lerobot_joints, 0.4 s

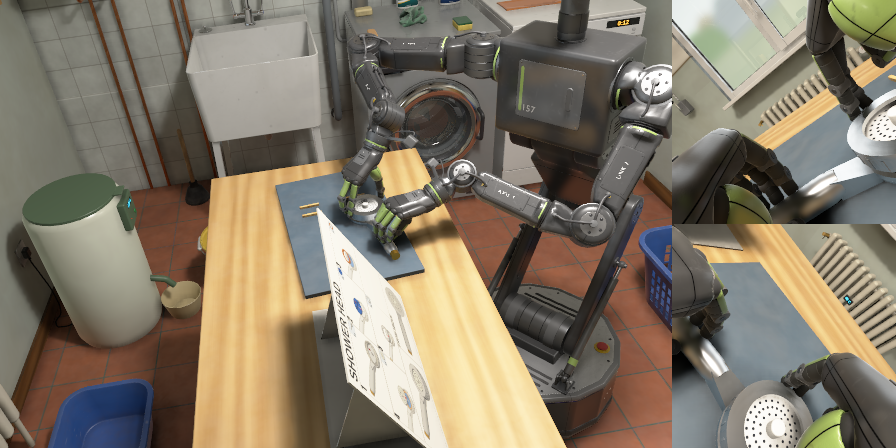R joints 91 70 -103 125 47 -67 76, 452 -284 912, 0 1 -100, 99 -16 0, 89, tips 15 -4 124, 23 101 126, 6 99 125, -10 41 57, -22 41 52. L joints 44 1 -68 94 -6 -61 53, 508 -171 897, 43 -24 -87, -76 42 -49, 19, tips 16 -28 124, 22 -62 125, 4 -62 125, -12 -61 122, -27 -58 110. Torso joints 407. Base. Camera 1352 601 1766, -54 -60 -58, -69 72 -10
{"right_j1.pos": 90.5, "right_j2.pos": 69.7, "right_j3.pos": -102.9, "right_j4.pos": 125.1, "right_j5.pos": 46.7, "right_j6.pos": -66.6, "right_j7.pos": 76.3, "right_grip.pos": 92, "right_thumb_x.pos": 15.5, "right_thumb_y.pos": -3.7, "right_thumb_z.pos": 124.0, "right_index_x.pos": 23.0, "right_index_y.pos": 100.9, "right_index_z.pos": 125.9, "right_middle_x.pos": 5.5, "right_middle_y.pos": 98.9, "right_middle_z.pos": 125.1, "right_ring_x.pos": -10.1, "right_ring_y.pos": 41.4, "right_ring_z.pos": 56.6, "right_little_x.pos": -21.6, "right_little_y.pos": 41.1, "right_little_z.pos": 51.6, "left_j1.pos": 44.4, "left_j2.pos": 1.3, "left_j3.pos": -68.0, "left_j4.pos": 93.6, "left_j5.pos": -6.4, "left_j6.pos": -60.7, "left_j7.pos": 53.0, "left_grip.pos": 19, "left_thumb_x.pos": 15.5, "left_thumb_y.pos": -28.4, "left_thumb_z.pos": 123.7, "left_index_x.pos": 21.8, "left_index_y.pos": -62.0, "left_index_z.pos": 125.5, "left_middle_x.pos": 3.9, "left_middle_y.pos": -62.2, "left_middle_z.pos": 124.9, "left_ring_x.pos": -12.1, "left_ring_y.pos": -60.9, "left_ring_z.pos": 122.3, "left_little_x.pos": -27.3, "left_little_y.pos": -58.5, "left_little_z.pos": 109.6, "t1.pos": 407.5, "forward.pos": 0.0, "left.pos": 0.0, "turn_left.pos": 0.0}

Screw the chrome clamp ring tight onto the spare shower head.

{"right_j1.pos": 87.9, "right_j2.pos": 53.7, "right_j3.pos": -99.4, "right_j4.pos": 119.5, "right_j5.pos": 51.4, "right_j6.pos": -100.3, "right_j7.pos": 120.5, "right_grip.pos": 77, "right_thumb_x.pos": 16.7, "right_thumb_y.pos": 10.4, "right_thumb_z.pos": 125.3, "right_index_x.pos": 23.7, "right_index_y.pos": 97.1, "right_index_z.pos": 126.7, "right_middle_x.pos": 6.5, "right_middle_y.pos": 91.5, "right_middle_z.pos": 124.9, "right_ring_x.pos": -10.1, "right_ring_y.pos": 43.4, "right_ring_z.pos": 55.6, "right_little_x.pos": -21.6, "right_little_y.pos": 42.1, "right_little_z.pos": 50.6, "left_j1.pos": 44.4, "left_j2.pos": 1.2, "left_j3.pos": -68.0, "left_j4.pos": 93.4, "left_j5.pos": -6.1, "left_j6.pos": -60.7, "left_j7.pos": 53.0, "left_grip.pos": 4, "left_thumb_x.pos": 16.9, "left_thumb_y.pos": -53.4, "left_thumb_z.pos": 114.7, "left_index_x.pos": 20.6, "left_index_y.pos": -44.4, "left_index_z.pos": 118.6, "left_middle_x.pos": 4.4, "left_middle_y.pos": -51.9, "left_middle_z.pos": 120.3, "left_ring_x.pos": -11.9, "left_ring_y.pos": -57.1, "left_ring_z.pos": 121.4, "left_little_x.pos": -27.2, "left_little_y.pos": -58.4, "left_little_z.pos": 109.6, "t1.pos": 406.1, "forward.pos": 0.0, "left.pos": 0.0, "turn_left.pos": 0.0}
